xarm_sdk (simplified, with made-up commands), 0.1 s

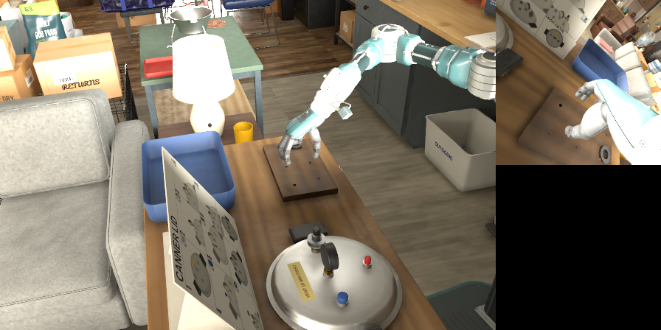R 519 -320 102, 0 0 -100, 99 -14 0, 66, tips 15 6 125, 24 87 126, 6 87 126, -10 40 66, -22 39 59. Base. Camera 988 662 829, -25 -79 -57, -94 34 -6
arm.set_servo_cartesian([519.2, -319.9, 101.7, -180.0, 0.0, 82.0])
arm.set_gripper_position(583)
arm.move_thumb(15.1, 6.3, 124.6)
arm.move_index(23.8, 87.3, 125.6)
arm.move_middle(6.0, 87.0, 125.6)
arm.move_ring(-10.1, 40.0, 65.9)
arm.move_little(-21.6, 38.9, 59.5)
base.move(0.0, 0.0, 0.0)

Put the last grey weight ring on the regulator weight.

arm.set_servo_cartesian([499.1, -373.7, 97.9, -179.9, 0.0, 81.9])
arm.set_gripper_position(585)
arm.move_thumb(15.2, 5.7, 124.7)
arm.move_index(23.7, 86.9, 125.6)
arm.move_middle(6.0, 87.2, 125.7)
arm.move_ring(-10.1, 39.9, 65.9)
arm.move_little(-21.4, 38.9, 59.5)
base.move(0.0, -0.1, 0.0)
